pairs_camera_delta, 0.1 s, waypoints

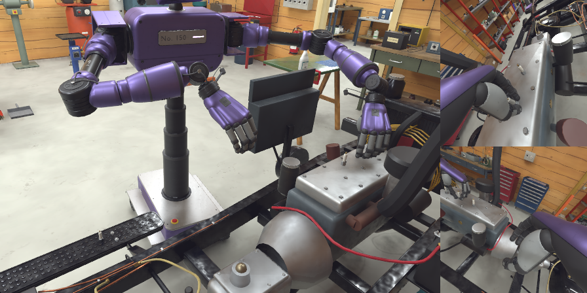R 91 -29 1451, 20 75 63, 69 34 -63, 66, tips 26 36 218, 37 128 220, 7 128 219, -22 129 212, -48 132 191. L 691 26 1657, -5 87 49, 21 -47 86, 14, tips 26 -60 218, 37 -99 220, 6 -102 219, -22 -98 213, -48 -102 191. Camera 1677, 5 -88 -47

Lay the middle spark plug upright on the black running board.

R: position x=+0 y=+0 z=-1 rotation rx=-0.2 ry=-0.2 rz=+0.0 grip=+1 thumb thumb_x=+0 thumb_y=-1 thumb_z=+0 index index_x=+0 index_y=-1 index_z=+0 middle middle_x=+0 middle_y=+0 middle_z=+0 little little_x=+0 little_y=+0 little_z=+0 | L: position x=+0 y=+1 z=-1 rotation rx=-0.5 ry=-9.6 rz=-5.4 grip=-14 thumb thumb_x=+1 thumb_y=-15 thumb_z=-4 index index_x=-1 index_y=+6 index_z=-3 middle middle_x=+1 middle_y=+6 middle_z=-2 ring ring_x=+0 ring_y=+4 ring_z=+0 little little_x=-1 little_y=+4 little_z=+0
